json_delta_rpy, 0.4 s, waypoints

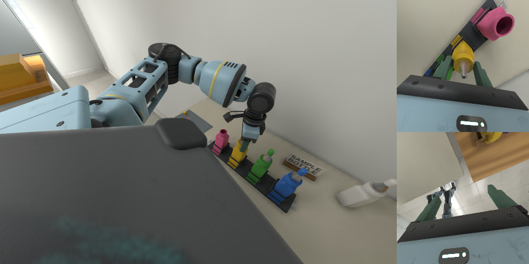R 352 -363 251, 0 -1 -100, 0 -100 1, 110. L 460 257 144, 0 1 -100, 74 68 0, 52. Base. Head 58 47. Camera 133 68 560, 36 59 -73, 85 -52 0

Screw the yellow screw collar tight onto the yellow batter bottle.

{"right": {"position": {"x": 0.4, "y": 0.5, "z": -0.2}, "rotation": {"roll": 0.4, "pitch": 0.2, "yaw": -0.1}}, "left": {"position": {"x": 0.5, "y": -0.3, "z": 0.0}, "rotation": {"roll": 0.3, "pitch": -0.3, "yaw": 51.2}}, "base": {"forward": 0.5, "left": -0.1, "turn_left": 0.0}, "head": {"pan": -0.6, "tilt": 0.0}}
